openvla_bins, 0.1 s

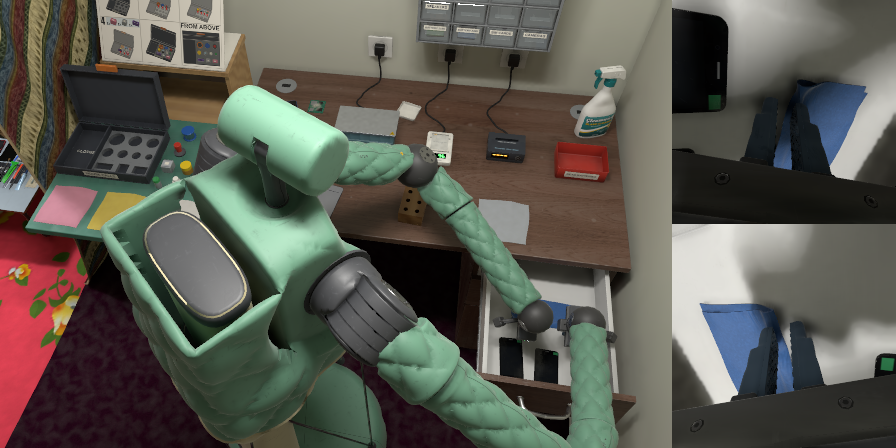R 666 305 1784, 11 24 96, -14 96 -22, 13. L 542 290 1802, 12 24 96, 14 -96 23, 13. Base. Camera 1673, -5 -59 -81

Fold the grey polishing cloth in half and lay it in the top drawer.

127 129 126 128 128 128 30 127 129 126 128 128 128 31 128 128 128
